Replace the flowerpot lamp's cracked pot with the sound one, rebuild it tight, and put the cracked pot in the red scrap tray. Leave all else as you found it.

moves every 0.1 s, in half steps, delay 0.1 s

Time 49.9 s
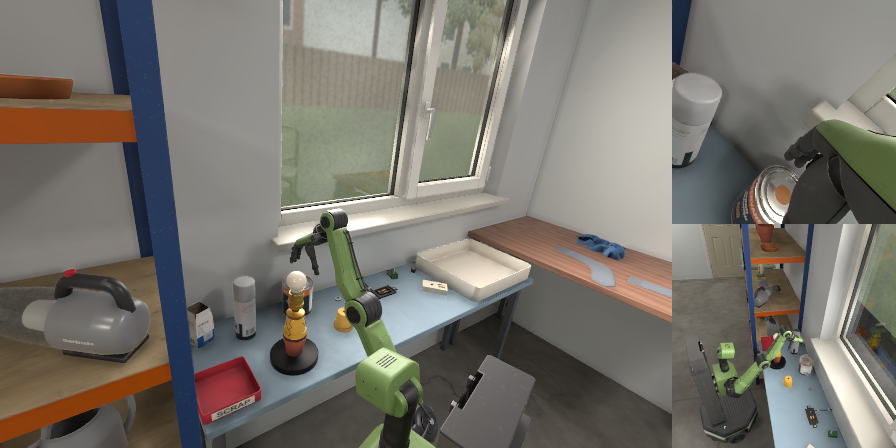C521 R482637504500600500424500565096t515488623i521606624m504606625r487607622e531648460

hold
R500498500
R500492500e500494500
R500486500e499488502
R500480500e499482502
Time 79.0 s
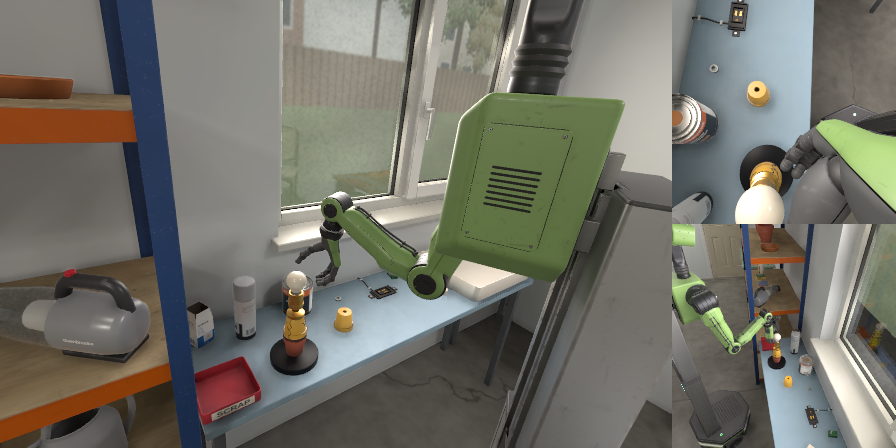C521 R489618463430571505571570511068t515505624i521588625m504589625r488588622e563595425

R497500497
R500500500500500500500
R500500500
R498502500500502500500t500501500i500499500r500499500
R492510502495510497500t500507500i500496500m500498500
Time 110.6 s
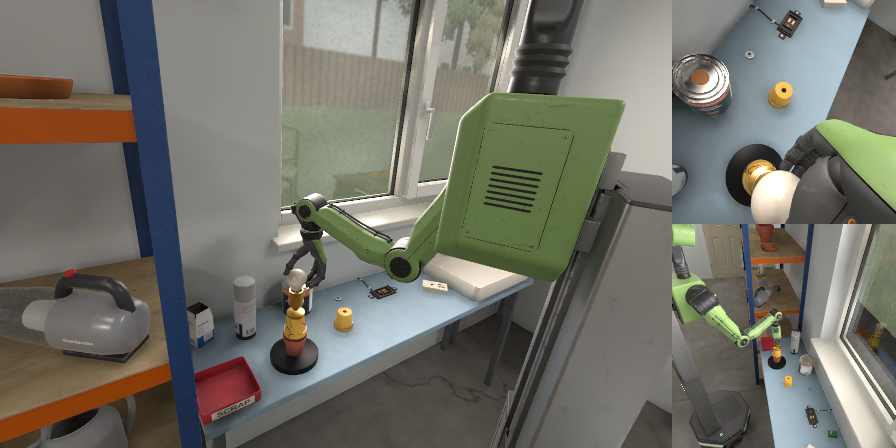C521 R481625465445581479575558532064t515507625i521586625m504586625r488586621e550589431

R502500491497586503500
R501500494496562501500
R499500496498534500500
hold
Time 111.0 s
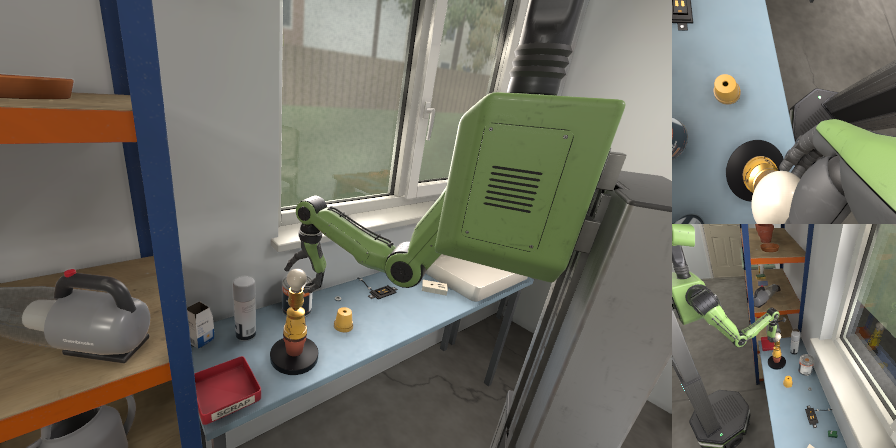C521 R481625465441580513577560481064t515507625i521586625m504586625r488586621e550590428

hold
hold
R500500500500498500500t500506500i500495500m500495500r500495500
R500500500500494500500
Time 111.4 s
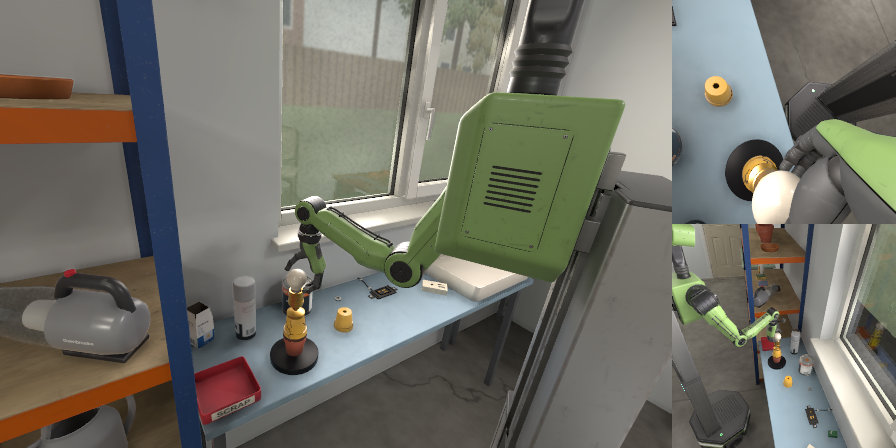C521 R481625465442580516576560477064t515507625i521586625m504586625r488586621e549590427

R500500502502484500500i500495500m500495500r500495500
R501502504502470500500t500504500i500495500m500495500r500495500
R499502506503450497500t499499500i500495500m500495500r500495500
R500500508503430497500i500495500m500499500r499495500
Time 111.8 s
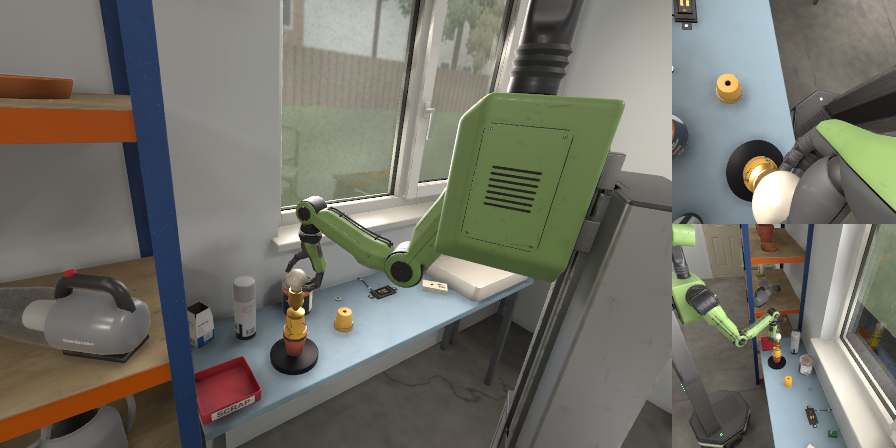C521 R481626465440580507579560490053t516512625i521580625m504580626r488580621e550590428

R497500511505410497500t499504500i500499500r499496500
R493500512505398495500t500510499i500498499m500499499
R492500510503394495500t500515498i500496499m500497499r500499500
R492502508501392494500t500513499
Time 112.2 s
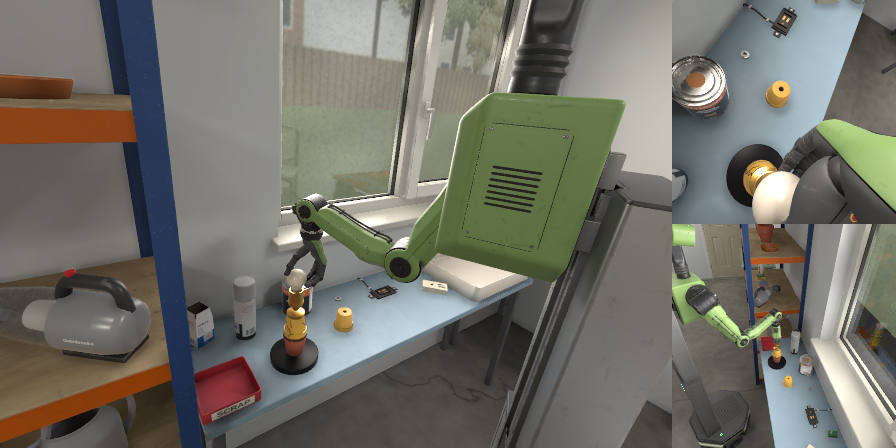C521 R481626466450582471569558544052t516512624i521579625m504580625r487575621e550589432

R491502506501392494500i500494500m500495499r500499500
R491504506499390494500t499512499
R489504505499390494500
R488504503497390495500
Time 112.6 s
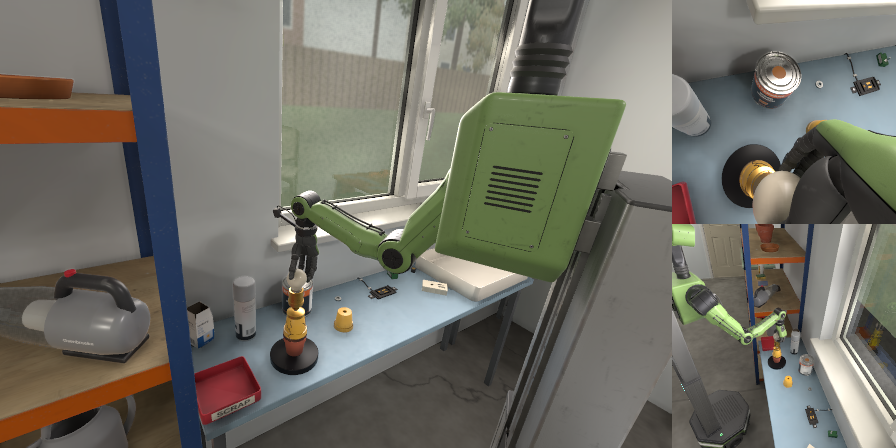C521 R480626466489583445520556581051t516512624i521578625m504579625r487574621e546586436

R489504498497388497500
R491504496495388497500
R492504494495388497500
R492504492494386499500
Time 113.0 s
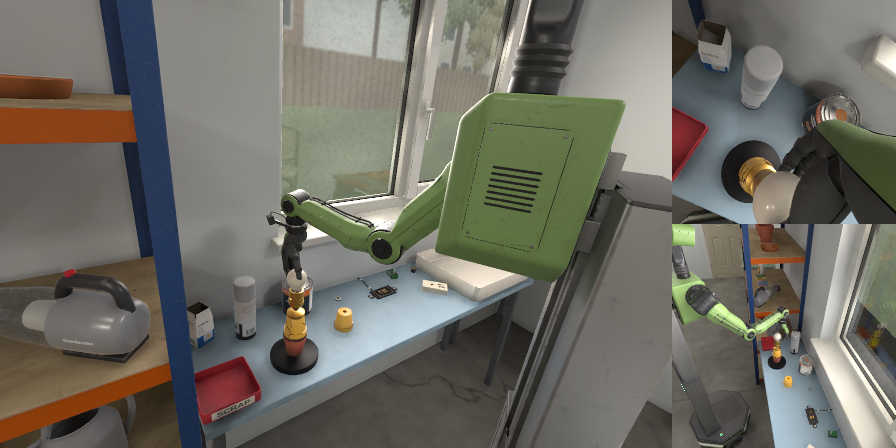C521 R479626465535581452457559568051t516512624i521578625m504579625r487574621e539581439

R495504489494386501500
R497504486494386501500
R501504485495386503500
R503504485495386503500
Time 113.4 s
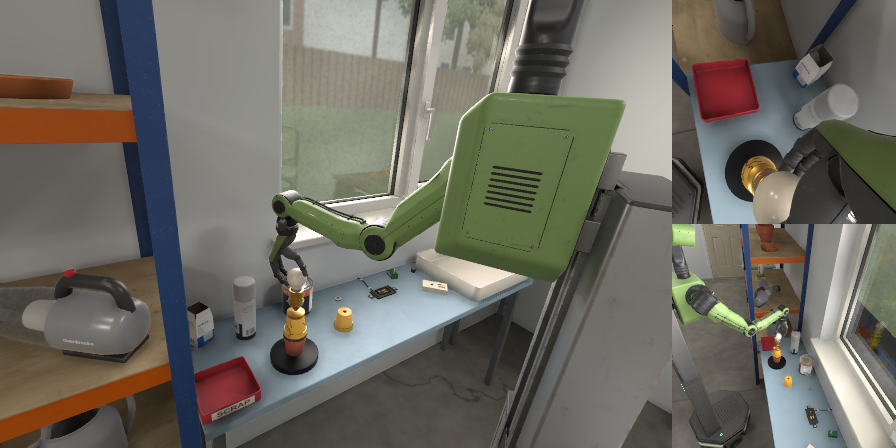C521 R479626465560580491421560512051t516512624i521578625m504579625r487574621e534578437

R505504486495386503500
R507504488497386505500
R509504487498386507500
R512504489498386507500
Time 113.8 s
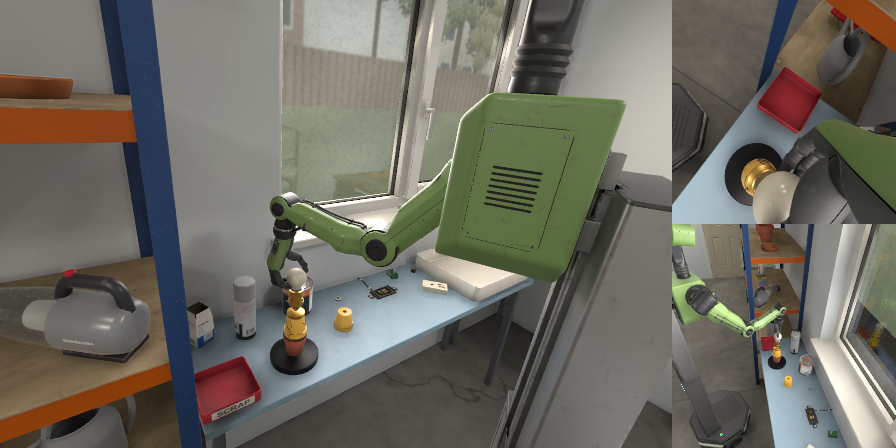C521 R479626464545582535437557448051t516512624i521578625m504579625r487574621e534580433

R513504493499388504500
R511504495501390504500
R514504497501390506500
R514504499503390505500
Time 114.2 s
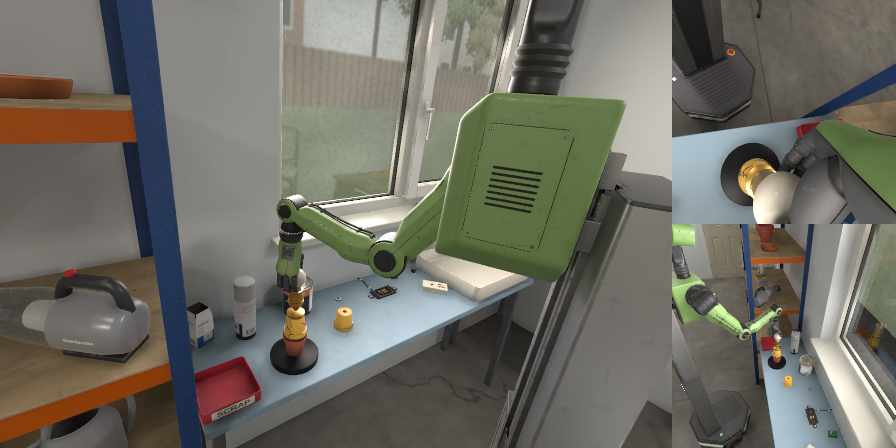C521 R480626464502583556492556417051t515512624i521578625m504579625r487574621e539584428

R513504503503390503500
R510504506504396501500
R508504506504414501500
R504504507504438501500
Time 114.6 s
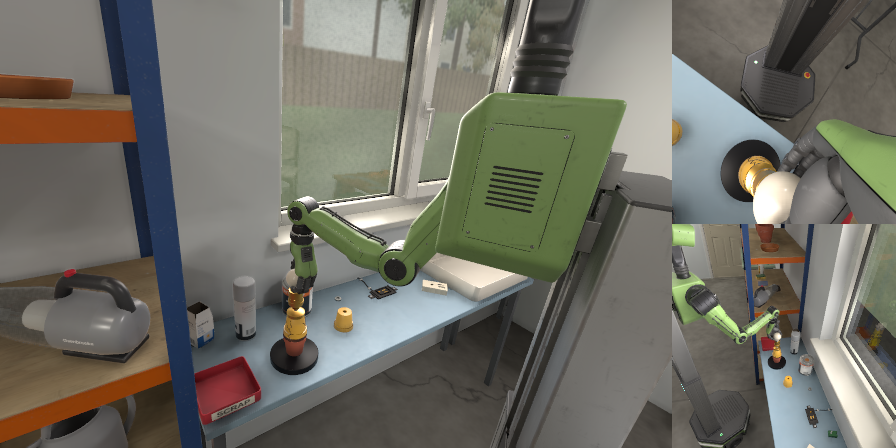C521 R481626464460581543550559436051t515512624i521578625m504579625r487574621e545588426

R501504504502466500500
hold
R500504500500498500500
hold
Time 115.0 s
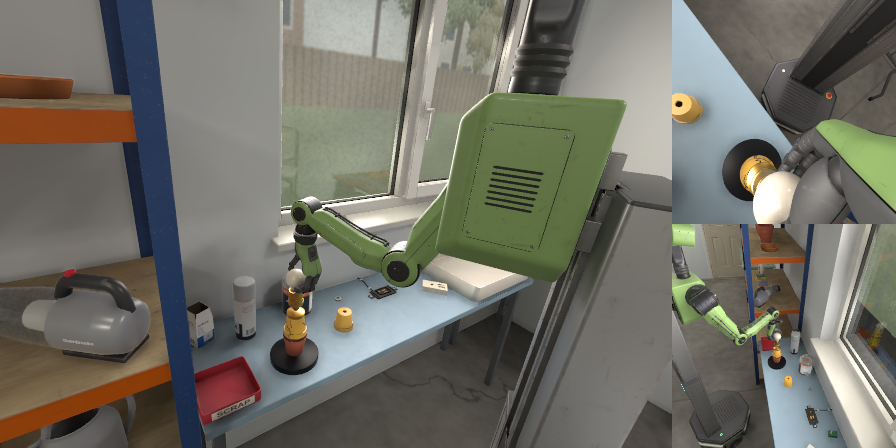C521 R481626464451580534562559449051t515512624i521578625m504579625r487574621e547589426

hold
R500500500500500500500
hold
hold
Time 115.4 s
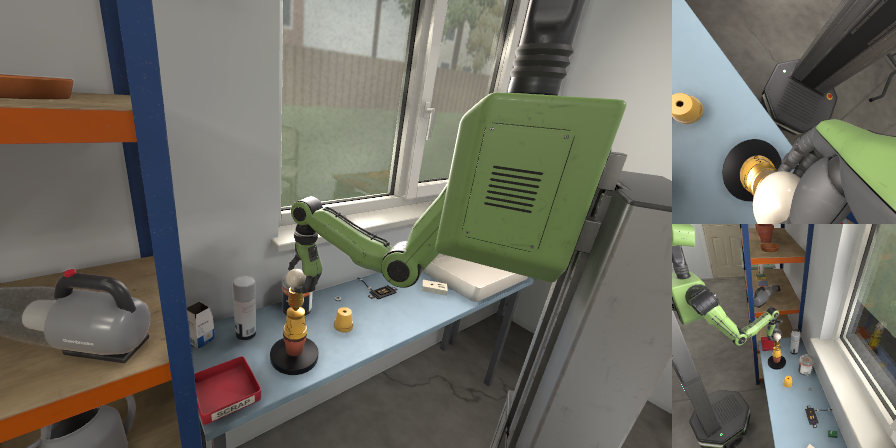C521 R481626464451580534563559450051t515512624i521578625m504579625r487574621e547589426

hold
R500500500
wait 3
Rt501512499i499495499m501497500
R500502500t500506500i499497500m500498500
R500504500500502502500t500499500i501500500m499500500
R498504500500504502500t500498500i500502500m500501500r500502500
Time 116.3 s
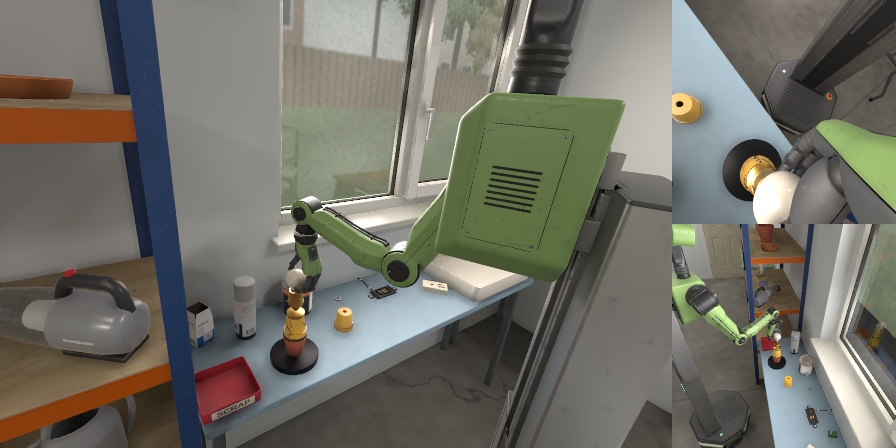C521 R481626464451580534563559449052t515512624i521579625m504579625r487574621e547589426

R498504500500508502500t500498500i500503500m500503500r500504500
R498502499500516502500t500497500i500504500m500505500r500505500
R499500496499530506500t500495500i500507500m500506500r500511500
R497500495500550510500m500505500r500510500
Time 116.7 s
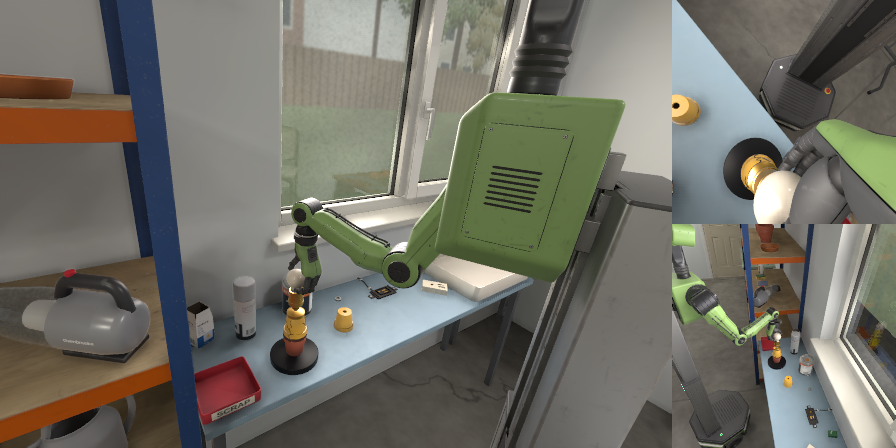C521 R481626464453580538558560446057t515509624i521582625m503582625r487577621e548589426

R497500495499570513500t500498500
R494500493496588517500
R492500494493600522500t500501500
R490498494489606523500
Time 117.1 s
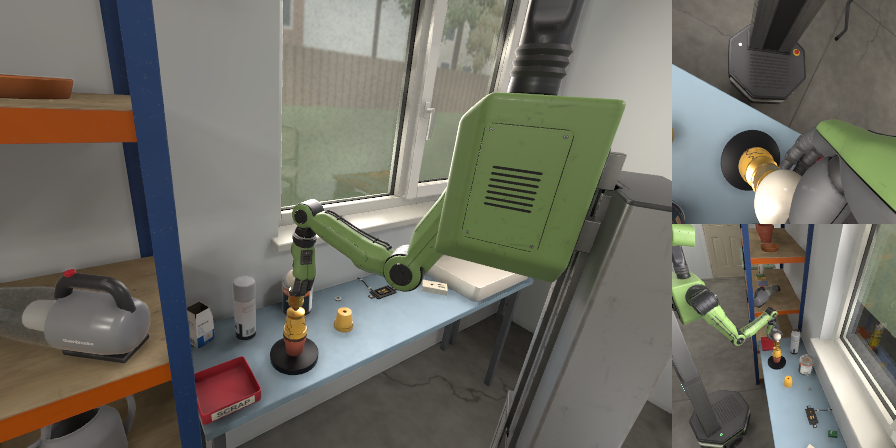C521 R481626464468576556520564426066t515506624i521587625m503587625r487587621e549590423

R491496496485606524500
R491496498484606527500
R492498500480606528500
R492498502478604530500
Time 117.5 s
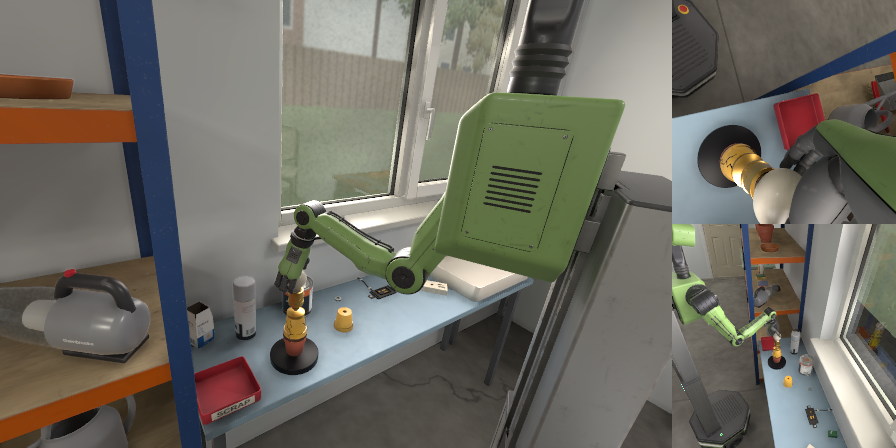C521 R480626464502579561451554431066t515506624i521587625m503587625r487587621e550591422

R495496503477602532500
R497494505474600535500
R499496506472598536500
R502496508468596539500
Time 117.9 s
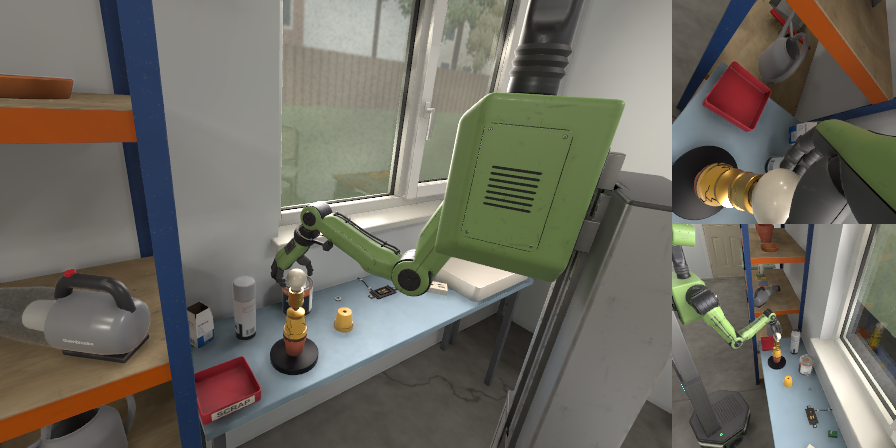C521 R480625464520591536406528481065t515506624i521587625m503587625r487587621e554593423

R504496509469590541500
R504498507472572536500
R503500503478552528500
R502500501489528515500
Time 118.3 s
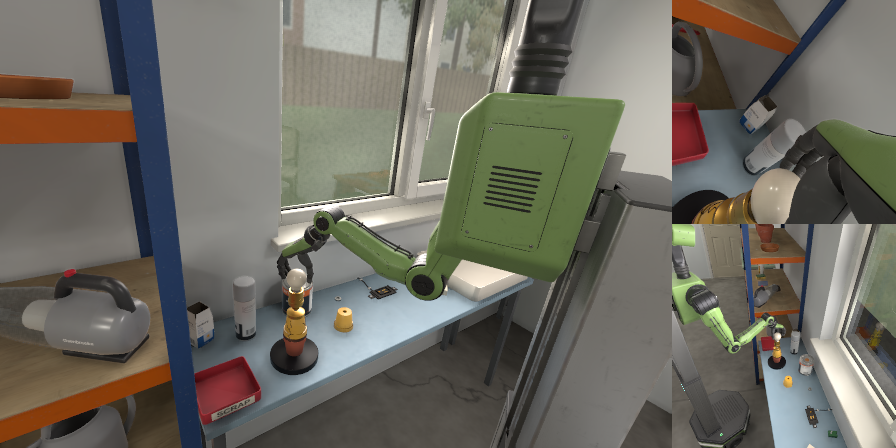C521 R480625464506600506408504539066t515506624i521587625m503587625r487587621e563595423

R500500502
hold
R498500500500500500500
hold
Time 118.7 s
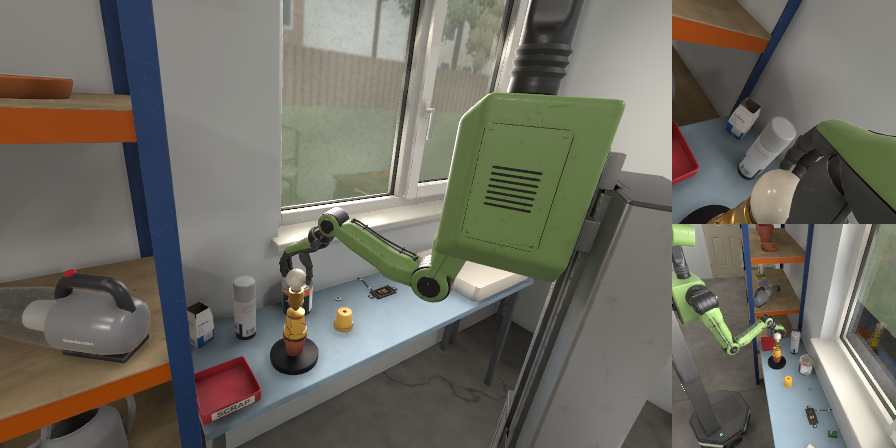C521 R480625465500600500413500550066t515506624i521587625m503587625r487587621e565596423

Rt500504500i500496500m501496500r500495500
Rt500505500i500495500m501495500
Ri500495500r500495500
Rt500504500i500495500m500495500r500495500
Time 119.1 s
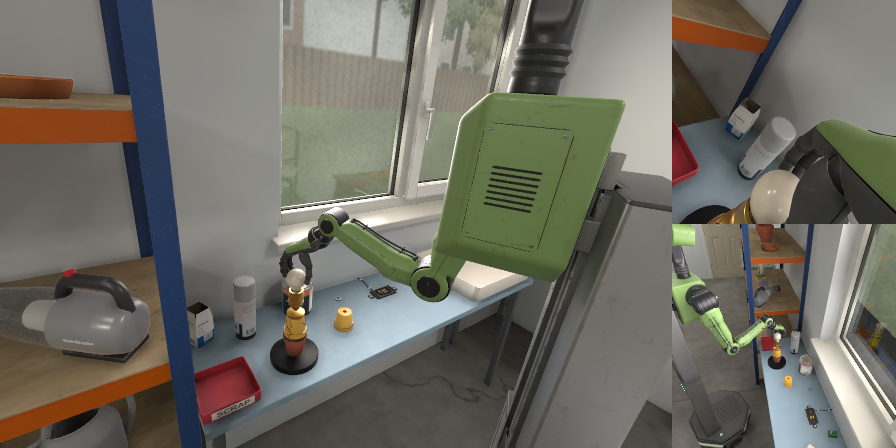C521 R480625465500600500413500550058t515510624i521583625m504583625r487583621e565596423

Rt500504500i500495500m500495500r500495500
Rt500504500i500495500m500495500r500495500
Rt500501500i500499500m499500500r500496500
Rt500507500i499497500m500499500
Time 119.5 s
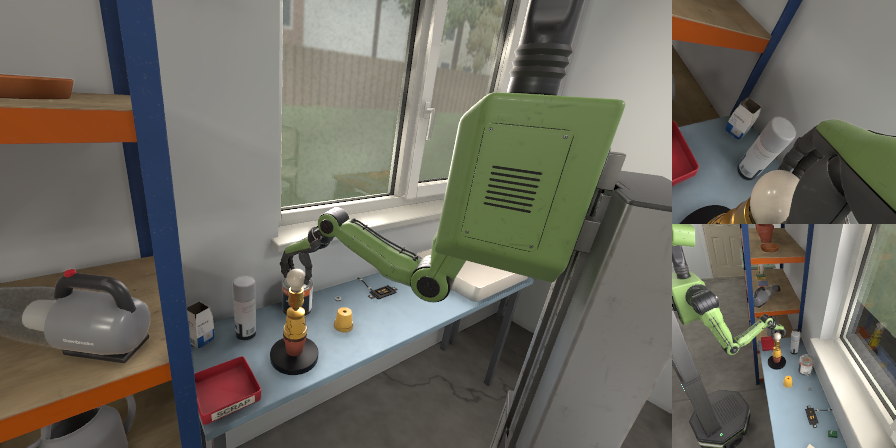C521 R480625465500600500413500550054t515511625i521580625m504579625r487577621e565596423

Rt500514498i499494499m500498499
Rt500517498i499492499m500496499
R502498500i500491499
R501488498t501516498i500489499m500493499r500497500
R500478498
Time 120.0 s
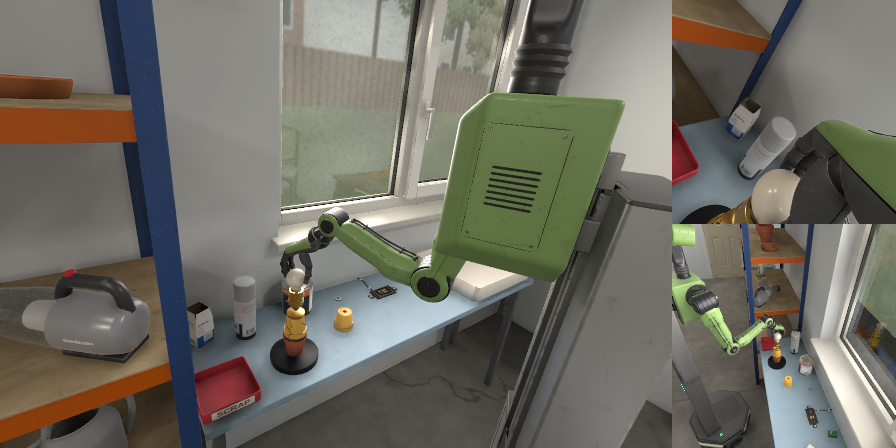C521 R480625464500600500413500550051t515514624i521580625m504580625r487576621e565596423

R500480498
hold
hold
hold
R502490510500504498500
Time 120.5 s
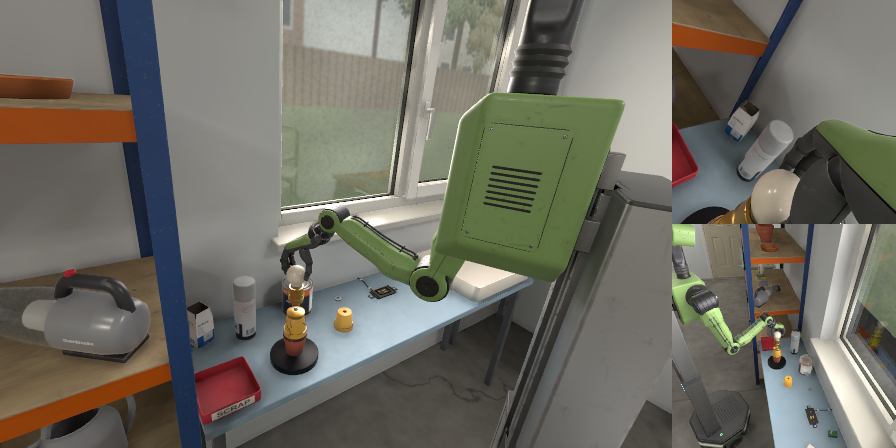C521 R480622464500600500413500550051t515513624i521580625m504579625r487573621e565596423

R505486521500508498500
R512500540502514500500
R519522559501520498500
R525540578501524498500
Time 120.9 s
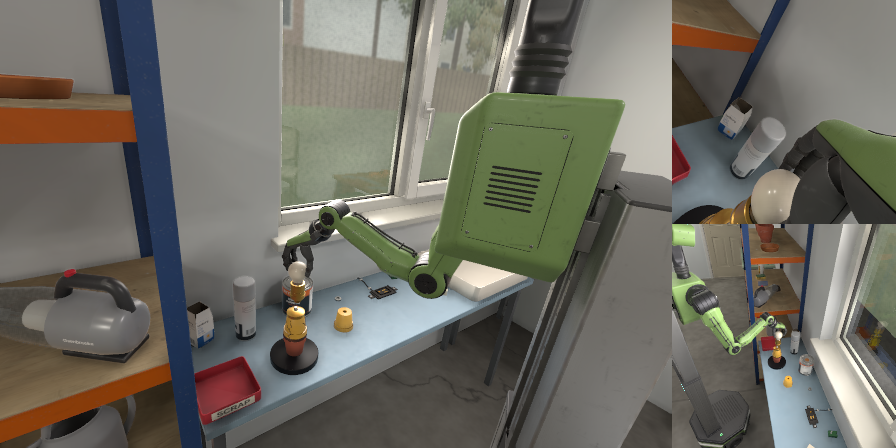C521 R481621469501600500416500555051t515513624i521580625m504579625r487573621e565595427

R528548588502528500500
R528564582502526501500
R523576570500520502500
R518588549500512502500
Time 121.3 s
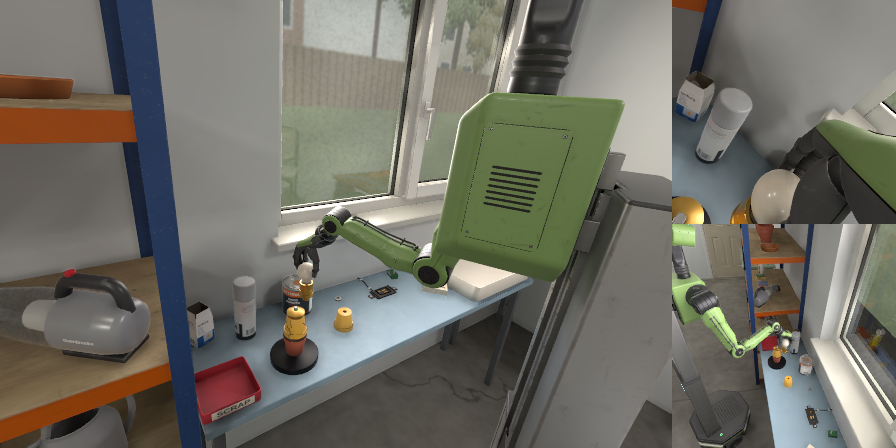C521 R486632486501600500428501569051t515513624i521580625m504579625r487573621e569593436

R512592532
R508598515500498500500
R503596505502494500500
R500596500502492500500
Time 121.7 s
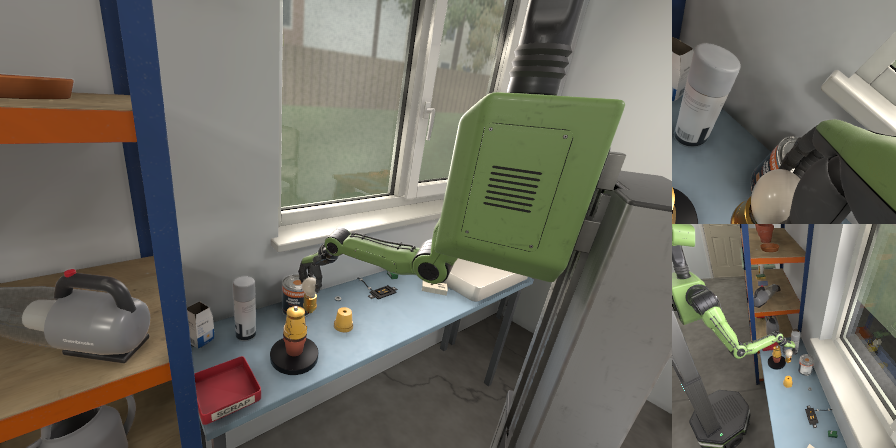C521 R489652493501600500431501573051t515513624i521580625m504579625r487573621e569592439

R500590500500494502500
R500572500
R502548500
R502522500
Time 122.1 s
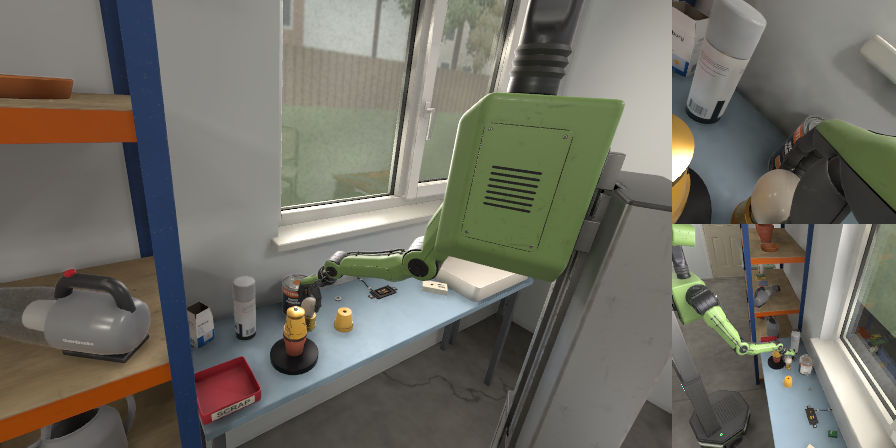C521 R489670493500600500429500570051t515513624i521579625m504579625r487573621e562591440

hold
hold
hold
R500502500t501512499i499492499m501496499
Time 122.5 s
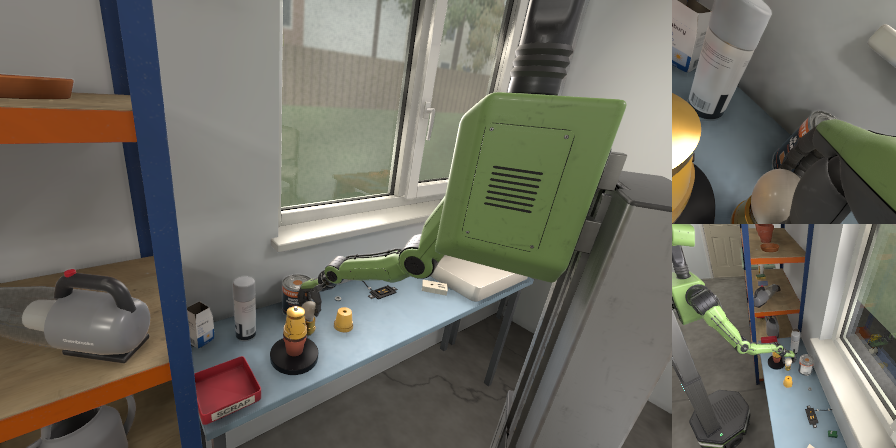C521 R489673493500600501428500570051t515513624i521579625m503579625r487573621e561590440

Rt500504500i500497500m500498500
Rt500499500i500501500m500501500r500501500
Rt500498500i500502500m500502500r500503500
R500502500t500497500i500504500m500504500r500504500
Rt500496500i500504500m500505500r500505500
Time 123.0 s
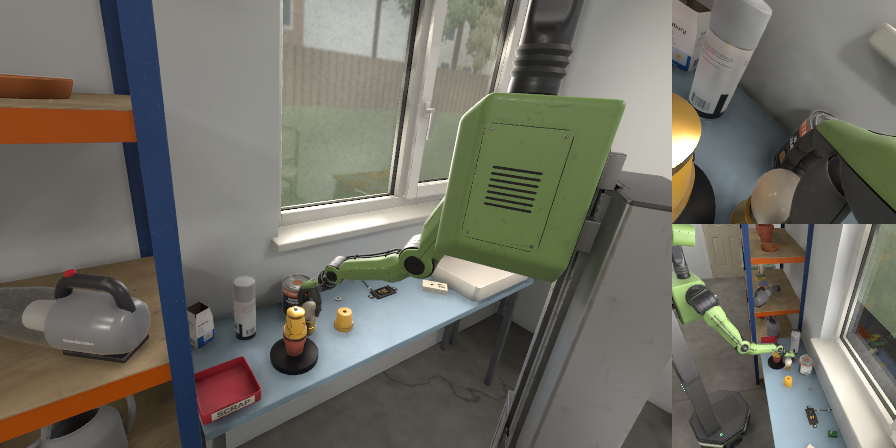C521 R490673493500600500428500570054t515511624i521581625m504580625r487574621e561590440

Rt500490500i500511500m500511500r500517500
Ri500509500
Rt500494500
hold
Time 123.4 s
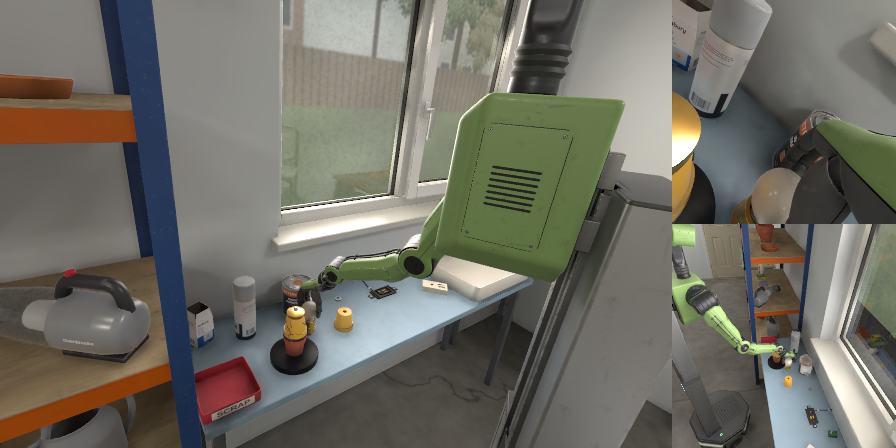C521 R489673493500600500428500570072t515503625i521591626m504590626r487588622e561590440

hold
hold
R500496500
R500480500
R500462500
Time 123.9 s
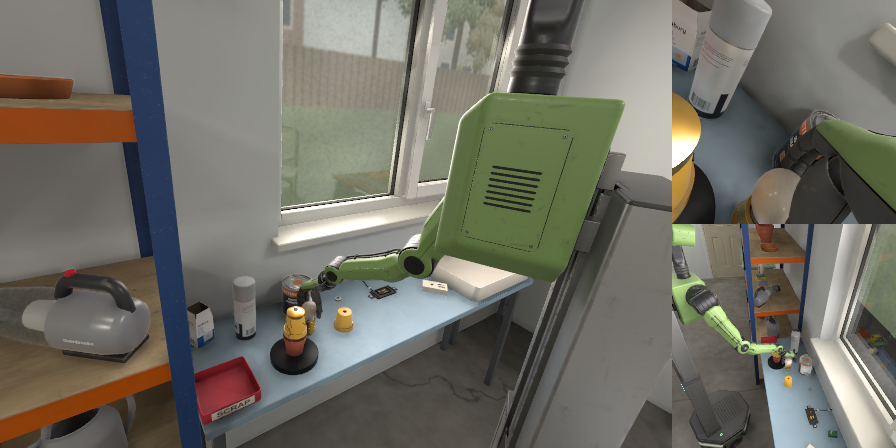C521 R489673493500600500428500570076t515501625i521592626m504592625r487592621e561590440

R499444496500502500500
R497436488
R491444469500494498500
R483460448500486498500
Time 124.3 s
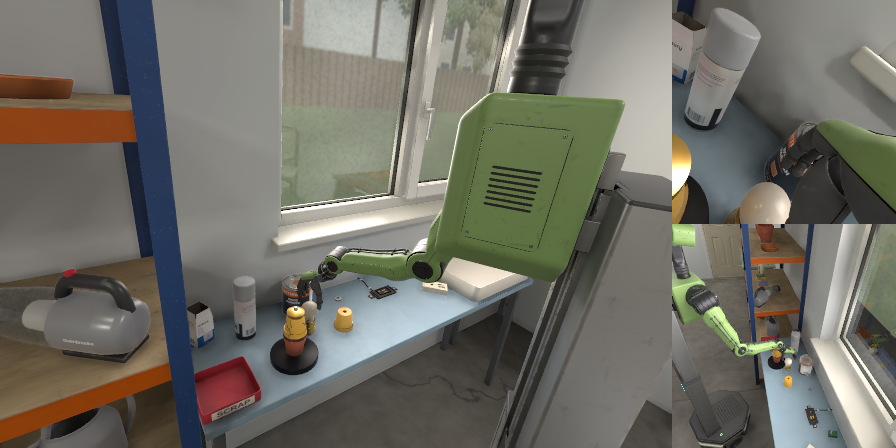C521 R489662492500600501429500570076t515501625i521592626m504592625r487592621e567592438

R476466428500480498500
R471466416500476500500
R471466412498476500500
R474468418498478500500
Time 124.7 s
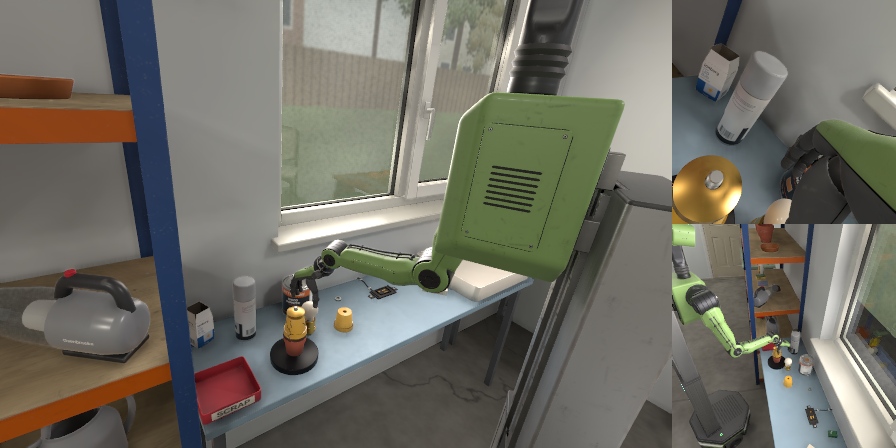C521 R485654479501600501420500560076t515501625i521592626m504592625r487592621e568595430

R481476437499484502500
R485484456499490502500
R492494477498494500500
hold
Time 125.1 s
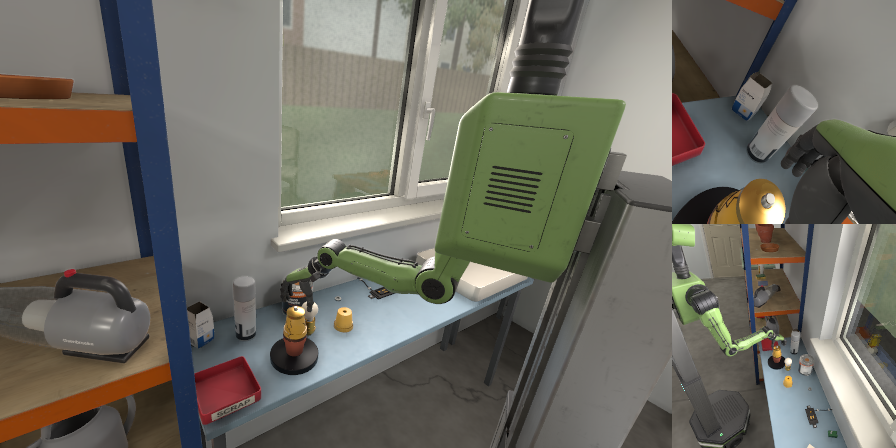C521 R481649465500600500414500550076t515501625i521592626m504592625r487592621e568596422

hold
hold
R498514499t500504500i500496500m500496500r500495500
R498530499m500495500
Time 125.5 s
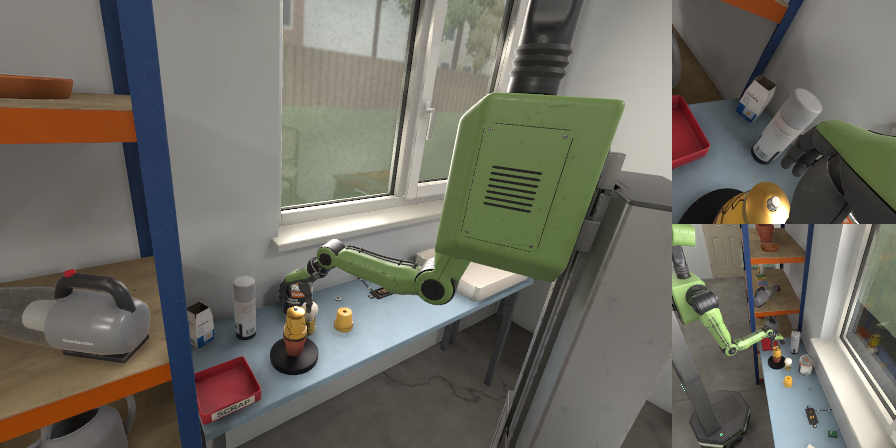C521 R480649464500600500413500549076t515501625i521592626m504592625r487592621e567596421

R500544500t500504500i500496500
R500550500i500499500m500499500
R500544500t500507500i500496500m500498500
R500532500t500502500i500499500m500499500
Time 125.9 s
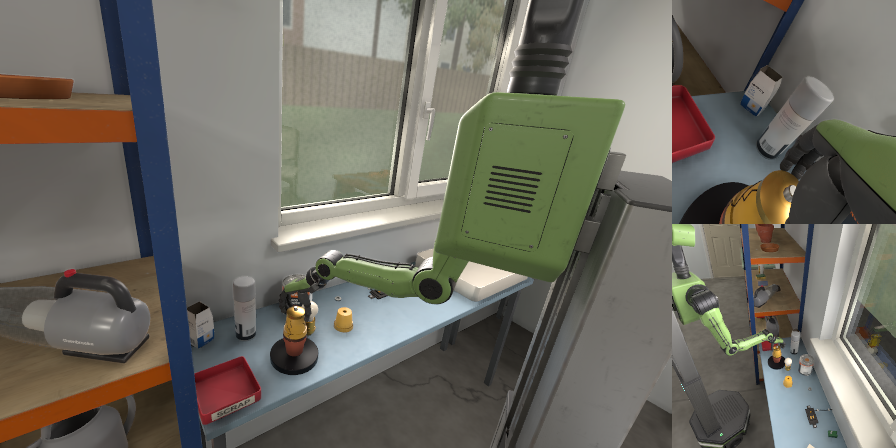C521 R480658464500600500413500549067t515505625i521588626m504588625r487587621e566596422

R500516500t500507500i500495500m500497500
R500506500t500498500i500501500m501500500
Ri500501500
Rm500501500
Rt500504500i500496500m500496500r500495500
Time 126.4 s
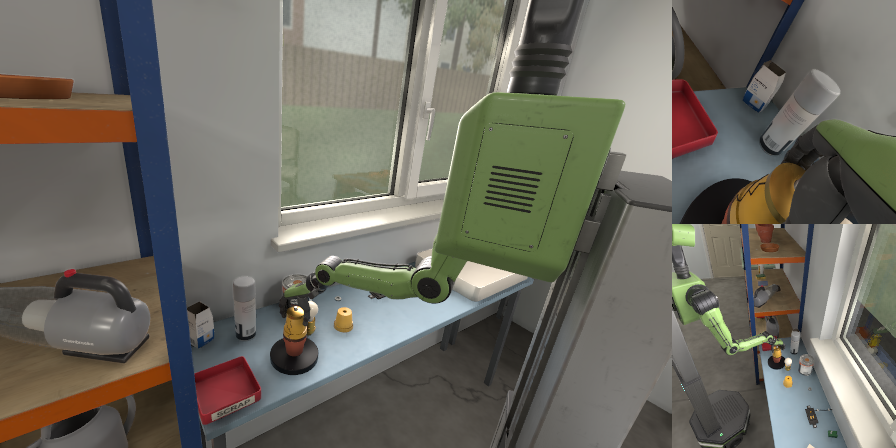C521 R480661464500600500413500549063t515508625i521586626m504586625r487587621e565596422

Rt500504500m500495500
Rt500504500m500495500r500495500
Rt500504500i500495500m500495500r500495500
Rt500504500i500495500m500495500r500495500
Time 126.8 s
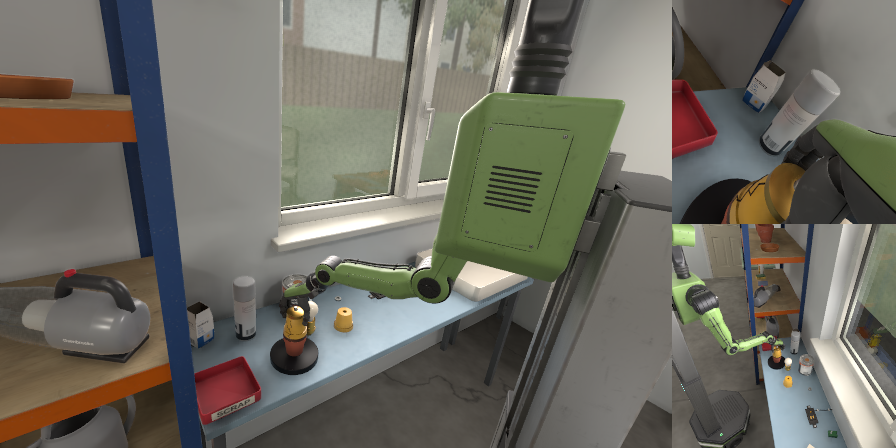C521 R480661464500600500413500549055t515511625i521582626m504581625r487582621e565596422

Ri500495500m500495500r500495500
Rt500502500i500499500m500499500r500495500
Rt500508499i499497499m500499499
Rt501514498i499494499m500497499
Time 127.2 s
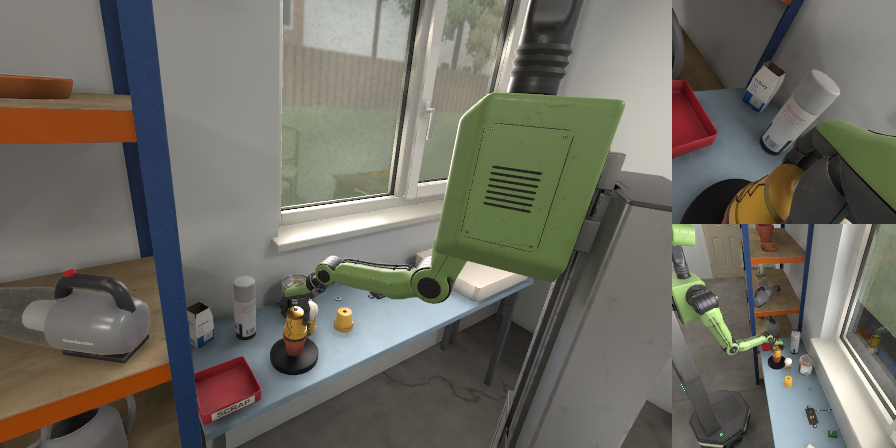C521 R480661464500600500413500549053t515512625i521580626m504579626r487576621e565596422

Rt501515498i499493499
R500496500t501515498i500491499m500494499r500498500
R500484500t500514498i500490499m500493499
R500466502
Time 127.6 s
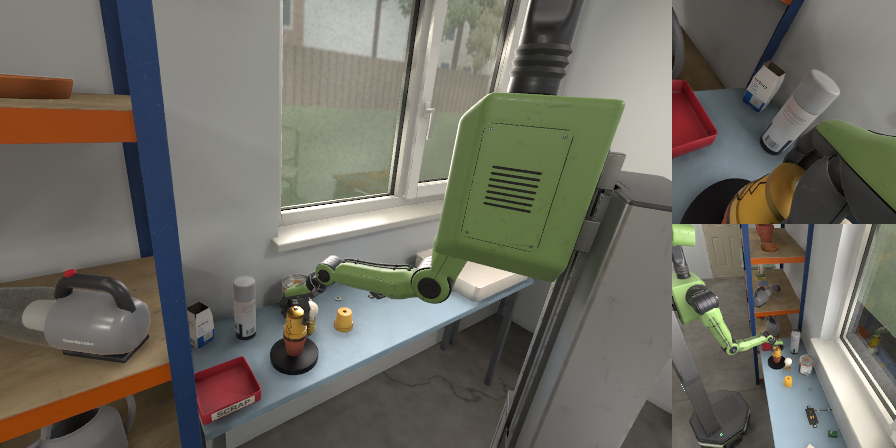C521 R480661464500600500413500549050t516514624i521580625m504580625r487574621e565596422

R500442502
R500424500
R500418500
R501422498500500500500
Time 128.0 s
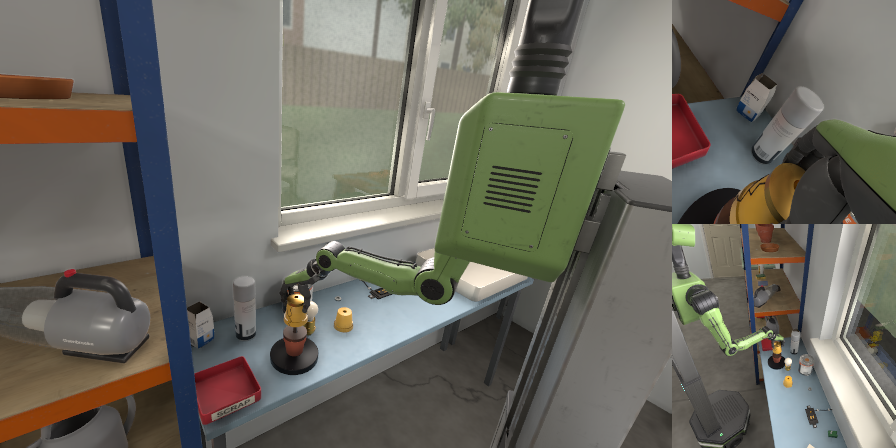C521 R480648464500600500413500549050t515514624i521579625m504579625r487573621e567596421

R500440498
R500460500
R498480500
R500492500
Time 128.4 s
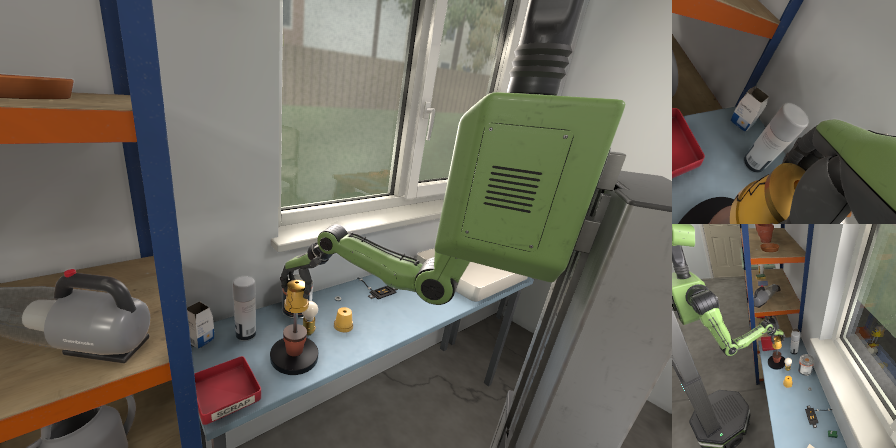C521 R480637464500600500413500550050t515514624i521579625m504579625r487573621e567596422

hold
hold
R507490502500502500500
R518484506500506500500
